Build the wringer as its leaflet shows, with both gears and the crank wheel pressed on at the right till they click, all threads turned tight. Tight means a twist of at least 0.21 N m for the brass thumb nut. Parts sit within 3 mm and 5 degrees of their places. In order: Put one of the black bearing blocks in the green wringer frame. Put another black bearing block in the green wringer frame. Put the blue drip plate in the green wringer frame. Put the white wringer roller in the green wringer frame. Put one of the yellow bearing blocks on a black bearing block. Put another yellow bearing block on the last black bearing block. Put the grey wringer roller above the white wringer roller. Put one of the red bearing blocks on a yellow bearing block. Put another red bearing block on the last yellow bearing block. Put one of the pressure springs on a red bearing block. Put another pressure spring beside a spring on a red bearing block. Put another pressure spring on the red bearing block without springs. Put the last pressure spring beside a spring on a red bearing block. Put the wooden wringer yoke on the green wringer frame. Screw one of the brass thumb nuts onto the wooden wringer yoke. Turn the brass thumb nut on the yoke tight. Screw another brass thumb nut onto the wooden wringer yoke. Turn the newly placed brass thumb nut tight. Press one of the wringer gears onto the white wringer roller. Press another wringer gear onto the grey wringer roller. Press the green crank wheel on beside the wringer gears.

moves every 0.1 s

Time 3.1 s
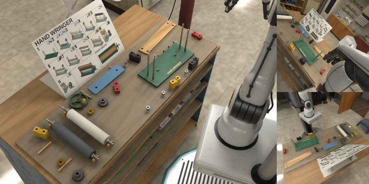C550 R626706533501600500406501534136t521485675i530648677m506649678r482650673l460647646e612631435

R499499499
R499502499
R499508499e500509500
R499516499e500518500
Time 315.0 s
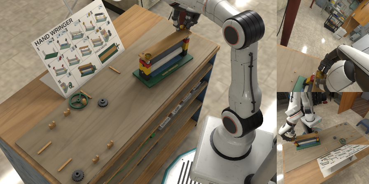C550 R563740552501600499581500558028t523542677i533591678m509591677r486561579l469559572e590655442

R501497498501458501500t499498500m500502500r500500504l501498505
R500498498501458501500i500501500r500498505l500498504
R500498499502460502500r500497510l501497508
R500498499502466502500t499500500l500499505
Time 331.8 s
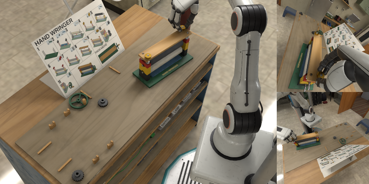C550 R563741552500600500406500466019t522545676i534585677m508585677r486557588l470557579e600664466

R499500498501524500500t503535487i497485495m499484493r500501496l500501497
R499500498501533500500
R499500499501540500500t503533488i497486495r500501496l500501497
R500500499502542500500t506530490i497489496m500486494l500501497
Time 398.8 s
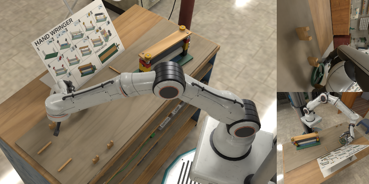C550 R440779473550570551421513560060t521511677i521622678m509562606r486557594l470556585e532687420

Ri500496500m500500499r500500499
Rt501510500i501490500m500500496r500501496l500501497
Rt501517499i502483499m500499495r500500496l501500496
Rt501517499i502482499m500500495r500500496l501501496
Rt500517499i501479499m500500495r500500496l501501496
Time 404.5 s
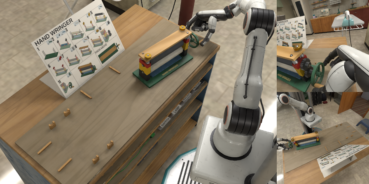C550 R583769562453571448427501568057t522513677i522621678m509564589r485561579l469560572e619682485

hold
hold
hold
hold
R496499497498500500500
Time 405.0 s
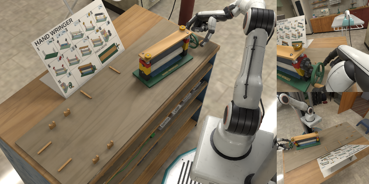C550 R582769562453571448427501568057t522513677i522621678m509564589r485561579l469560572e619682485

R493500494497499500500
R493500493498499500500
R494499494
hold
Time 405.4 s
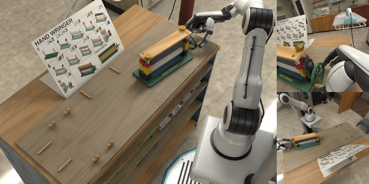C550 R580770560453570446426503567057t521514677i521621678m509564589r485561579l469560572e617681485

hold
hold
hold
R496499496t503526497i502472497r500501500
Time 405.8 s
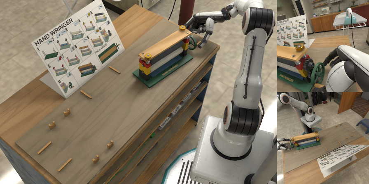C550 R580770560453570446426503567057t521514677i521621678m509564589r485561579l469560572e617681484

R493499493t503530496i502468496
R492499492t503531496i502467496
R493499493i503467496
R494499494t505532496
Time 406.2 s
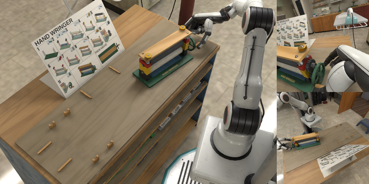C550 R577769558453570446426503568057t519514676i519620678m509564589r486561579l469560572e616679483

hold
hold
R495500495
R494500494
hold
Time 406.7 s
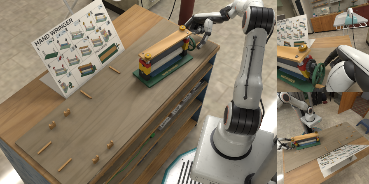C550 R577769558453570446427503568057t518514676i519620677m509564589r486561579l469560572e616678482

Rt505532496
hold
hold
R497501498
R501501501
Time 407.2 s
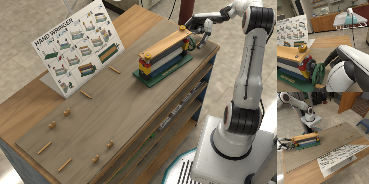C550 R577769558453570446427503568057t518513676i519619677m509564589r486561579l469560572e616678482

R503500502
R504500503
R503499503
Rt500532496
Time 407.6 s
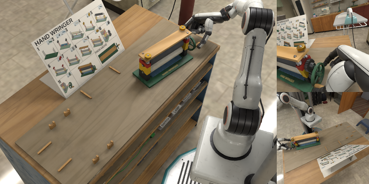C550 R578770559453570446426503568057t521513676i521620678m509564589r486561579l469560572e617680484

hold
R502498500
Rt500524498i502476498
R501499500t500508500i501492500
R501499499t500499500i500501500
Rt500499500i500501500
R502499500t500498500i500501500
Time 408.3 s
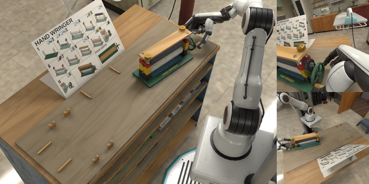C550 R578770559453570446426503568059t521512677i521622678m509564589r486561579l469560572e617680484

R508497505t500498500i500501500
R514493511t500494500i500504500m500499502r500499502l500499502
R520484516t500496500m500499508l501496504
R525475517t500498500i500502500m500497511r500497508l502495506
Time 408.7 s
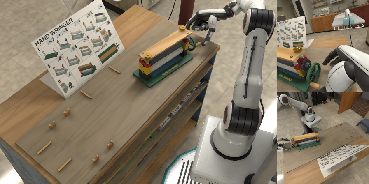C550 R584766564453570446426503567066t521507677i521626678m509563592r486560581l468558574e619683486

R531469509t500495500i500505500m500498510r500498505l501498505
R535467499t500489500i500510500m500500508r500496506l501500504
R536466492t500484500i500515500r500499507l501500502
R537467490t501484499i501515499m500501503l501500502
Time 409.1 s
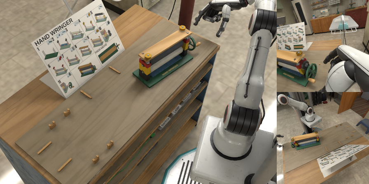C550 R597754565453570446427503568076t521500677i521634678m509561603r486557588l469556579e625683484

R537467488t501488498i501511498r500501505l500500502
R536469488i500506499m500500501l500500502
R529474490i500503499l500500503
R519482493
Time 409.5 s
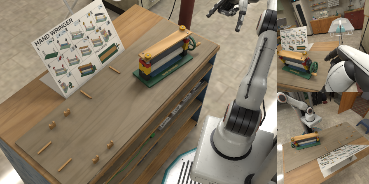C550 R613741560453570447427502568099t522485675i521648676m509562605r486557594l469556582e630681481

R509491496l501500502
hold
hold
hold
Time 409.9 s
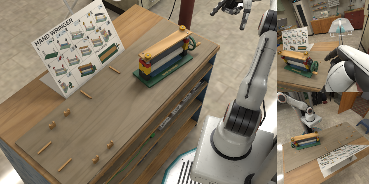C550 R617737559453570446427503568099t522485675i521648676m509562605r486557594l470555584e632682481

hold
hold
hold
hold
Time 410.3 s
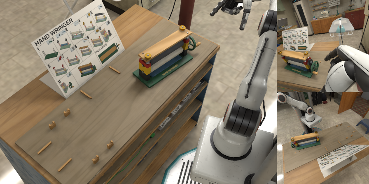C550 R617737559453570446426503568099t522485675i521648676m509562605r486557594l470555584e632682481

hold
hold
hold
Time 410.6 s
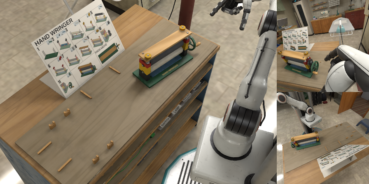C550 R617737559453570446426503568099t522485675i521648676m509562605r486557594l470555584e632682481

hold
hold
hold
hold
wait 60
done
